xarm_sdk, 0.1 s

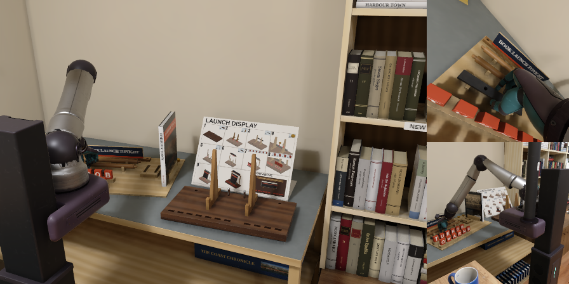R 559 348 32, 0 0 -100, 97 25 0, 14, tips 15 26 124, 15 68 125, 6 43 74, -10 40 66, -21 39 60. Base. Camera -788 -826 802, 86 35 -36, 38 -93 -1
arm.set_servo_cartesian([558.5, 348.2, 31.5, 179.8, -0.2, 104.5])
arm.set_gripper_position(128)
arm.move_thumb(14.9, 26.1, 124.1)
arm.move_index(15.2, 67.6, 125.3)
arm.move_middle(6.1, 43.4, 74.1)
arm.move_ring(-9.8, 40.4, 66.1)
arm.move_little(-20.9, 39.2, 59.5)
base.move(0.0, 0.0, 0.0)

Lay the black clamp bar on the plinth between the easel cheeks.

arm.set_servo_cartesian([558.7, 348.1, 30.0, 179.7, -0.2, 104.5])
arm.set_gripper_position(86)
arm.move_thumb(14.9, 29.1, 124.1)
arm.move_index(15.2, 62.6, 125.3)
arm.move_middle(6.0, 43.7, 74.3)
arm.move_ring(-9.9, 39.9, 65.7)
arm.move_little(-21.4, 38.4, 58.9)
base.move(0.0, -0.1, 0.0)
